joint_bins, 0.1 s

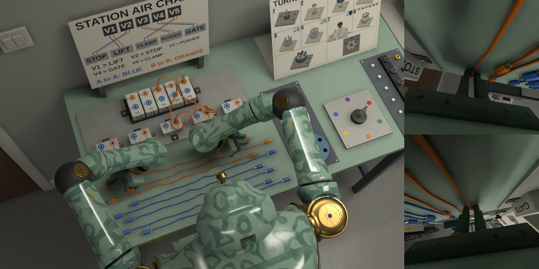R joints 109 12 -130 99 131 -122 37, 448 -216 15, 0 -74 -68, 100 0 0, 12. L joints 109 17 -130 101 128 -122 35, 452 245 15, -1 73 -68, -100 -1 0, 12. Torso joints 275. Base. Camera -51 175 1461, 36 -17 -92, -36 -93 3

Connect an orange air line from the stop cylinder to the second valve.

128 128 128 128 128 128 128 0 128 128 128 128 128 128 128 0 128 128 128 128
